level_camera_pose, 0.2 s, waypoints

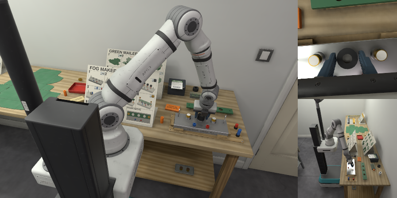R 314 671 806, 7 94 33, 98 0 -20, 48. Base. Camera 734, 2 57 82, 100 -3 0
R579668452507594533598500480048 B500500500

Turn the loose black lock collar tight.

R578668452496598517597499525048
